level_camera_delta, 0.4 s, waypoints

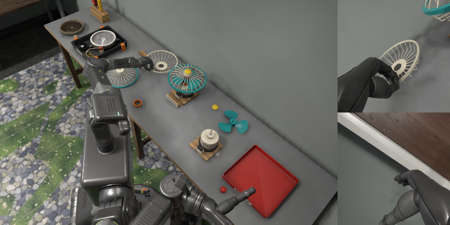R 224 620 162, 98 -12 16, 16 -3 -99, 96, tips 15 -12 123, 21 106 124, 4 106 125, -13 107 122, -28 104 102. L -120 1220 1293, 20 96 21, -64 29 -71, 0, tips 15 -43 124, 23 -57 125, 7 -56 125, -10 -42 57, -21 -41 52. Base. Camera 1298, 1 80 60, 100 -1 0

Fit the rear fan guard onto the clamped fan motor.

R500500499t500500500 L485422501499516502500t507456471i496525488m498523485r500500500l500500500 B500500500
